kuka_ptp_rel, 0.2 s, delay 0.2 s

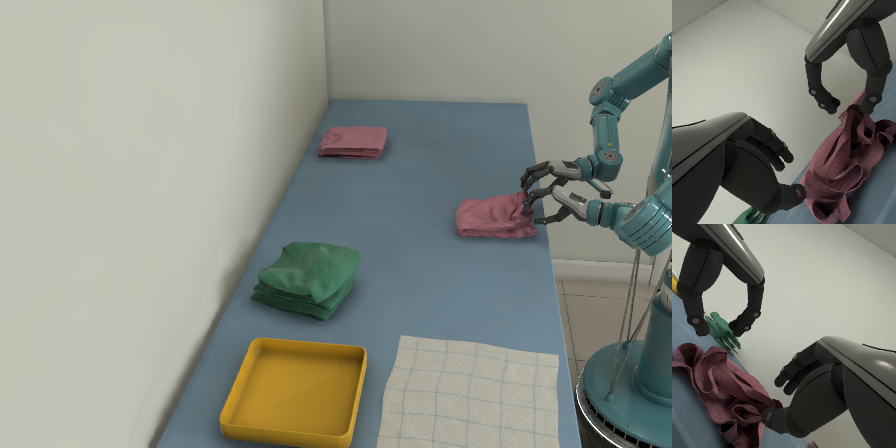R joints 42 38 -97 113 -61 -68 99, 438 -61 71, 75 18 -64, 57 30 76, 29, tips 15 25 124, 21 69 125, 4 69 125. L joints 55 34 -113 113 -55 -79 105, 437 61 73, 75 -17 -64, -57 30 -76, 29, tips 15 -25 124, 21 -69 125, 4 -68 125. Torso joints 328. Base. Camera 622 1625 966, 18 -84 -52, -98 -18 -4

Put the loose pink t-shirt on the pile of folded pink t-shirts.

R: PTP_REL {A1 2.79, A2 1.04, A3 2.04, A4 4.15, A5 11.54, A6 0.02, A7 -4.37}
L: PTP_REL {A1 3.55, A2 1.27, A3 1.58, A4 3.98, A5 10.11, A6 1.50, A7 -2.51}
L: GRIP(29.0)
